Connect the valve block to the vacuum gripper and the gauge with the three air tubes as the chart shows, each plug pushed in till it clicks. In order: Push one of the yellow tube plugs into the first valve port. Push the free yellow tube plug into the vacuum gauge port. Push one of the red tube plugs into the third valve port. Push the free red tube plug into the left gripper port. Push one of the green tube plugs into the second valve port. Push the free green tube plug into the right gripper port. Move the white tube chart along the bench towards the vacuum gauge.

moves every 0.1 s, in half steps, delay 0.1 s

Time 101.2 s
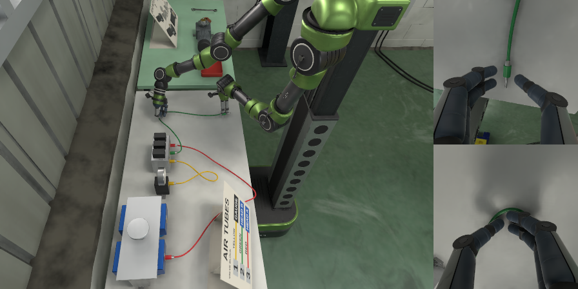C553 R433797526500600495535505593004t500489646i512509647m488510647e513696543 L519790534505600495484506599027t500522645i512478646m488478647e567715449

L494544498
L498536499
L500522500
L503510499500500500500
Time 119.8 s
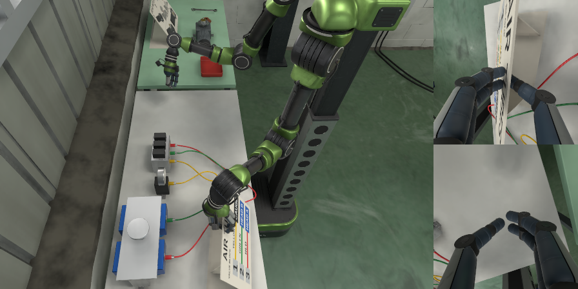C553 R449759547500600500535500594003t500490646i512509647m488510647e540711547 L517749346533592478407535506000t500506644i512492645m488491646e569716420

L561498481501528503500
L567498478499532502500
L569500477500534500500
L570500475500536500500
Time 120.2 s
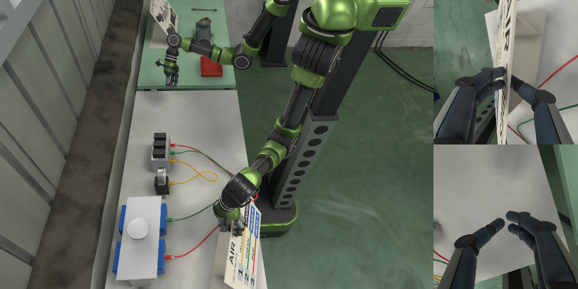C553 R449759547500600500535500594003t500490646i512509647m488510647e540711547 L526749342529592474408534520000t500506644i512492646m488491645e573716422

L567498476500534500500
L562500479500530500500
L553500482500524500500
L535498489
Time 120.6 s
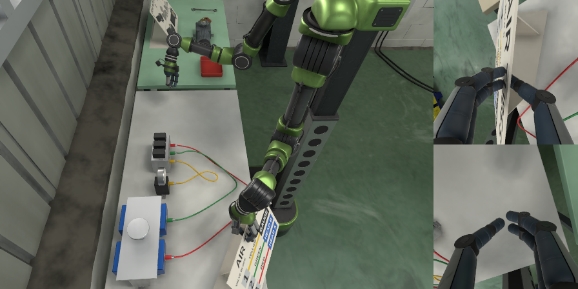C553 R449759547500600500535500594003t500490646i512509647m488510647e540711547 L536749338524592469413534536000t500506644i512492645m488491646e575717423

hold
L507498498500502500500
hold
hold
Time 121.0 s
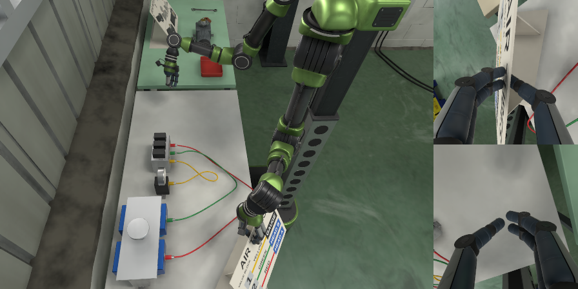C553 R449759547500600500535500594003t500490646i512509647m488510647e540711547 L541749337521592467417535543000t500506644i512492645m488491645e576717423

L502500501
L510494497500500500500
L520486490
L535472484
L548454483497498501500
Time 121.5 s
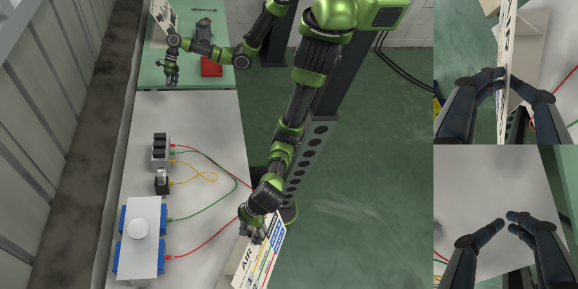C553 R449759547500600500535500594003t500490646i512509647m488510647e540711547 L542749336521592467417535543000t500506644i512492645m488491645e576717423

L547436497495494502500
L535422520494488504500
L513424549494484504500t500480488
L491440575497484503500
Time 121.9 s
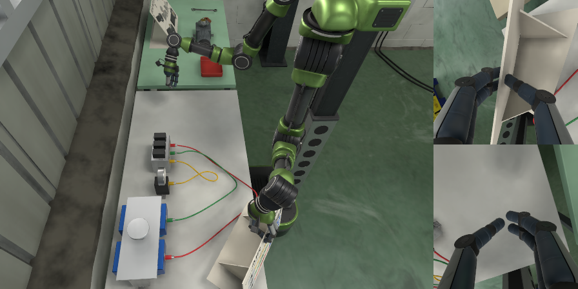C553 R449759546500600500535500594003t500490646i512509647m488510647e540711547 L549740335521592466415534540000t500505643i512491646m488491646e576717422

L475460593501484503500
L465480602504486499500
L462490605507486498500
L460496605508486496500
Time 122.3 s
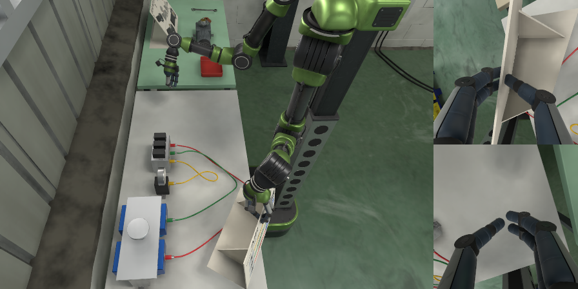C553 R449759547500600500535500594003t500490646i512509647m488510647e540711547 L545732351523592467411534531000t500505643i512491646m488491646e579717430

L461496603507486498500t500481489i500520490m500520490
L461498603504486499500
L460498605503486499500
L460498605502484501500
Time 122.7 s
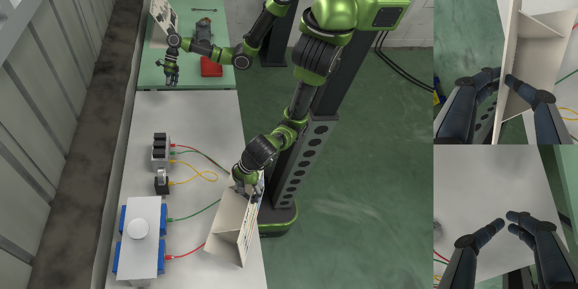C553 R449759547500600500535500594003t500490646i512509647m488510647e540711547 L539731366527592472410534526000t500505643i512491646m488491646e584717438

L460498605500484500500
L460498605500484500500
L460500605500484500500
L458502604501484503500
